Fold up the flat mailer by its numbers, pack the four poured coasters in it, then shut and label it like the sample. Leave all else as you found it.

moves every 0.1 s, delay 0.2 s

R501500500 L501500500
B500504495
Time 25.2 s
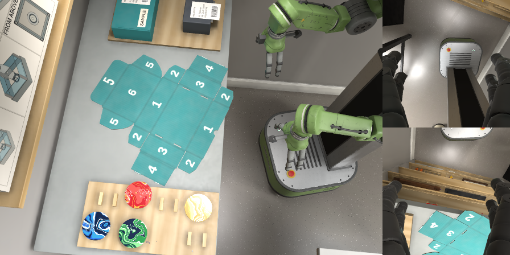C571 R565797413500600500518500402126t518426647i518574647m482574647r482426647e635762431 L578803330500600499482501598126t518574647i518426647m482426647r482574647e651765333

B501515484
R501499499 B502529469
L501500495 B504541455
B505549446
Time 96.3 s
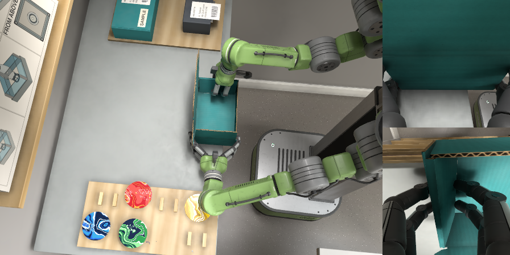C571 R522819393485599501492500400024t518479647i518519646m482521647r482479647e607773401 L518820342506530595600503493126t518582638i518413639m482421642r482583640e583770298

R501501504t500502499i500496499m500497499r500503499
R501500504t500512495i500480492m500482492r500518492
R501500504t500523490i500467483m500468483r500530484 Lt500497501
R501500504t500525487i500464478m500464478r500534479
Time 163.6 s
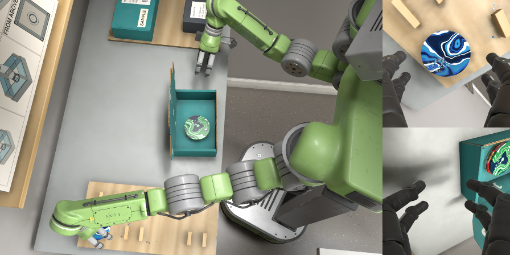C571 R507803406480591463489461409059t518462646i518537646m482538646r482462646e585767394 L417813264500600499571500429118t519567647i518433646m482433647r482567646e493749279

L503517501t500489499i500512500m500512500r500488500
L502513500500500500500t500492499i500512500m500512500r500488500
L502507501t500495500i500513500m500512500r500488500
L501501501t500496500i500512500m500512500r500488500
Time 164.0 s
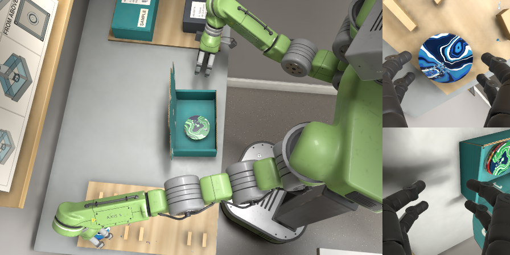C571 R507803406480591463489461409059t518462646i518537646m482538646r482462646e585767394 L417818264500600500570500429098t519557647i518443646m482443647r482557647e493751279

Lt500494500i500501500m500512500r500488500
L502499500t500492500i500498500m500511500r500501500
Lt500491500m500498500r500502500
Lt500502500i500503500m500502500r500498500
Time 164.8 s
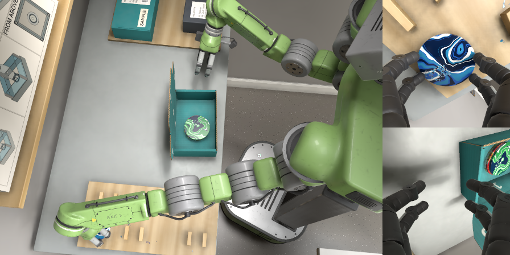C571 R507802406480591463489461409059t518462646i518537646m482538646r482462646e585767394 L417819264500600500570500429076t519547647i518455646m482458646r482544646e493751279

Li500515498m500517497r500482498
Lt500493499i500516498m500518497r500480497
Lt500492499i500518498m500520497r500479497
Lt500491499i500519497m500521496r500477497
Lt500490499i500521497m500523496r500476497
hold
L503500500
L503493500
L504483501
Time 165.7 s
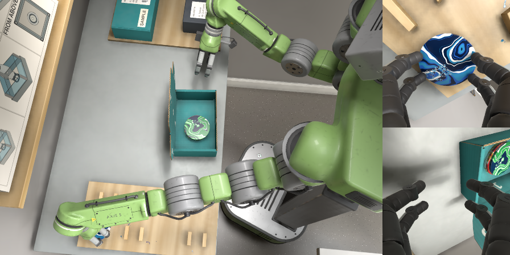C571 R507803406480591463489461409059t518462646i518537646m482538646r482462646e585767394 L417819264500600500570500429070t519543646i518458647m482460647r482544646e493751279

L511473503500502501500
L522471506500505503500e522511505
L535479510499509504500
L545487513499512505500
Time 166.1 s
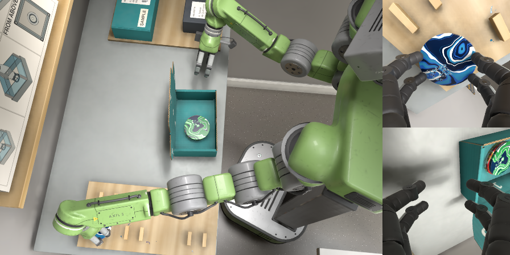C571 R507803406480591463489461409059t518462646i518537646m482538646r482462646e585767394 L420812265499600500569501427070t519544646i518458647m482460647r482544647e496750280

L550493514499513505500
L551494514499513505500
L551495514500514505500
L550495514500513504500
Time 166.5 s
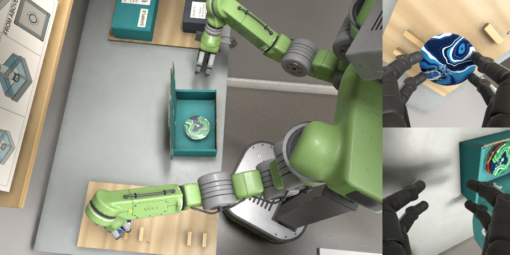C571 R507802406480591463489461409059t518462646i518537646m482538646r482462646e585766394 L439807270490599499555505417070t519544646i518458647m482460647r482544647e516762284

L547496513499512504500
L543496512499512504500
L535497509500509503500
L525498506500506502500
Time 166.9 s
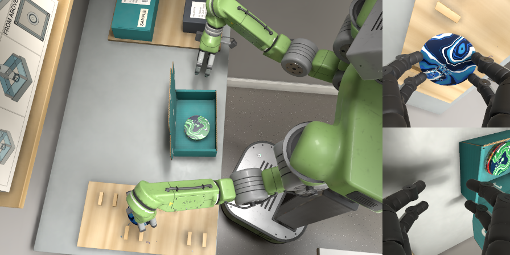C571 R507803406480591463489461409059t518462646i518537646m482538646r482462646e585766394 L459805276482598500538507408070t519544646i518458647m482460647r482544647e539769289

L513499503500504500500
hold
hold
hold
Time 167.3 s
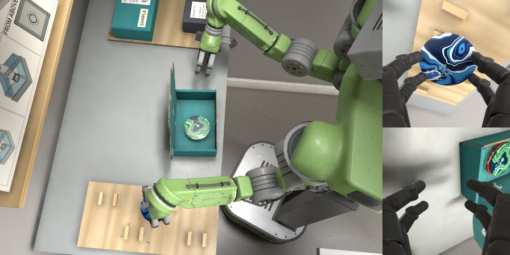C571 R507803406480591463489461409059t518462646i518537646m482538646r482462646e585766394 L468804279479598502529508405070t519544646i518458647m482460647r482544647e551772291

hold
hold
L502499500
hold
hold
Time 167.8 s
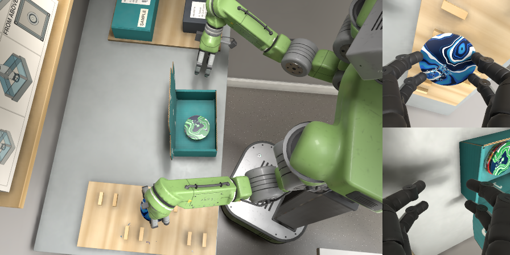C571 R507803406480591463489461409059t518462646i518537646m482538646r482462646e585766394 L467804279480598502529508405070t519544646i518458647m482460647r482544647e551771291

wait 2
R500499500 L500499500 B499499501
R499499501 L498499501 B498499502
R499499502 L497499502 B497498502
R499499502500501500500 L496499502500501501500 B496498502
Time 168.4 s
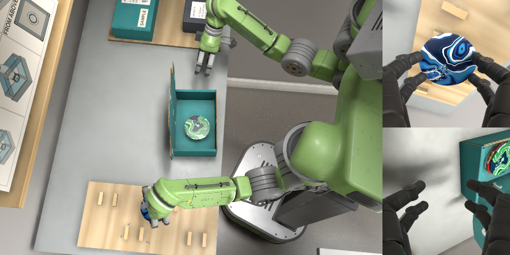C571 R507803406480591463489461409059t518462646i518537646m482538646r482462646e585766394 L467804279480598502530508405070t519544646i518458647m482460647r482544647e551771291

R498499502 L495498503 B495497503
R497499502 L494498503 B494496504
R496499502500501501500 L493499503500501500500 B494496504
R496500503 L492499505 B493496504
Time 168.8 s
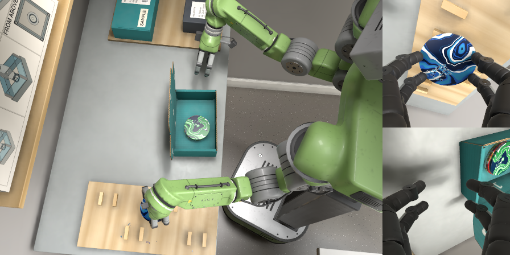C571 R507803406480591463489461409059t518462646i518537646m482538646r482462646e585766394 L467804279479598502529508405070t519544646i518458647m482460647r482544647e551771290

R495500503500501500500 L490499505500501500500 B492495505
R494499503 L489499505 B492495506
R494499504500502500500 L489498505500501501500 B491495506
R494500504 L488499506500502501500 B490494506
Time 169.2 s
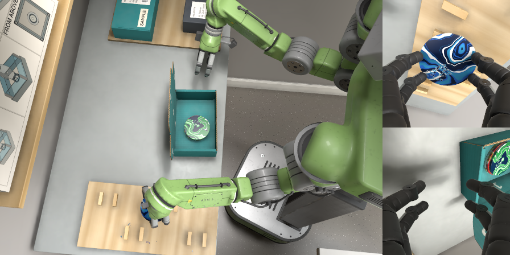C571 R507803406480591463489460409059t518462646i518537646m482538646r482462646e586766395 L467804279480598502530508405070t519544646i518458647m482460647r482544647e551771289

R494499504500502500500 L487499506 B489493507
R493499504 L487498506500501500500 B489493508
R492500505500501501500 L486498507500502500500 B489493508
R491499505500502501500 L484499508 B488492508
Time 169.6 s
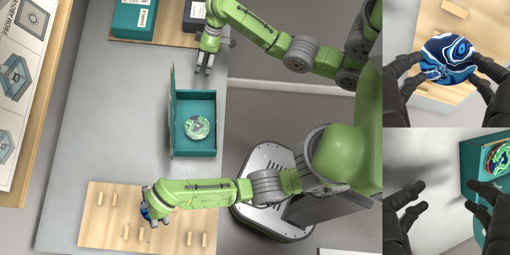C571 R507802406480591463489460409059t518462646i518537646m482538646r482462646e587765397 L467804279480598502529508405070t519544646i518458647m482460647r482544647e552770289

R491499505 L483499508500501501500 B488492508
R492499505501502500500 L484499507500502501500 B487492509
R492499506 L484498507 B487492509
R491499505500502501500 L483498508500502500500 B486492509
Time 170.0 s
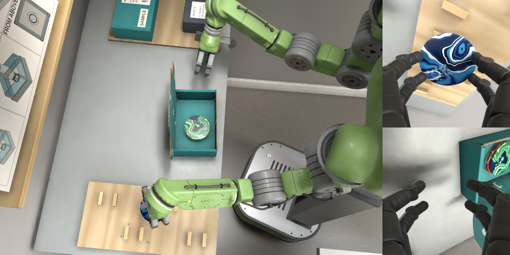C571 R507803406480591463489460409059t518462646i518537646m482538646r482462646e587765398 L467804279480598502530508405070t519544646i518458647m482460647r482544647e552769288

R491499505500502500500 L482498509500502500500 B486491509
R490499506500502500500 L482499509500502501500 B486491509
R490499506500502501500 L482499509500502501500 B486491509
R490499507500502501500 L481498509500502501500 B486491510
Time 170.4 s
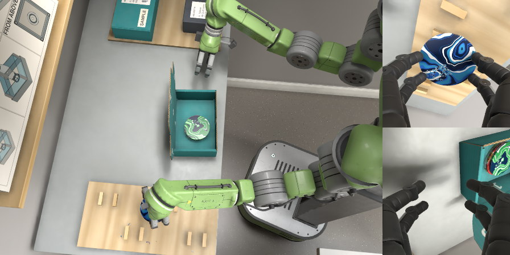C571 R507803406481591463489461409059t518462646i518537646m482538646r482462646e589764400 L467804278480598502530508405070t519544646i518458647m482460647r482544647e553766287

R490499506500502500500 L481498508500502501500 B486491510
R490499506500502500500 L482498508500502500500 B485491510
R490499506500502501500 L482498509 B485491510
R490499505500502501500 L482498509500502501500 B486491510
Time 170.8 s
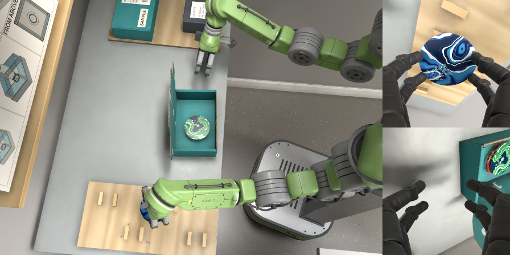C571 R507803406481591463489460409059t518462646i518537646m482538646r482462646e590762402 L467804279480598502529508405070t519544646i518458647m482460647r482544647e554764286

R491500506500502500500 L482498509 B486491509
R490499506500502500500 L482499509500502501500 B486491509
R490499506500502500500 L482499508 B486491509
R491499506501502500500 L482498508500502501500 B486491509
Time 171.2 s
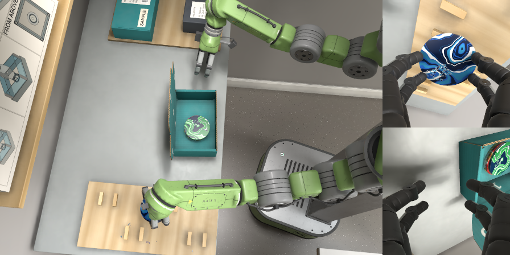C571 R507803406481591463489460409059t518462646i518537646m482538646r482462646e591760403 L467804278480598502530508405070t519544646i518458647m482460647r482544647e555761286

R491499505501502501500 L483498508500502501500 B487492509
R492499505500502501500 L484498508500502500500 B487492509
R492499505500502500500 L484498507 B487492509
R492499505500502500500 L485498507500501501500 B488492508
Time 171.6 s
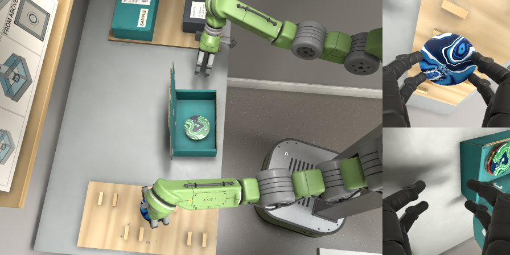C571 R507803406480591463489461409059t518462646i518537646m482538646r482462646e592758405 L467804279479598502530508405070t519544646i518458647m482460647r482544647e556757286

R492499505500502501500 L486498508500502501500 B489493508
R493499505 L487499508 B489493507
R493499504500502500500 L487498507500501501500 B489494507
R494499504 L488498505500501501500 B490494507
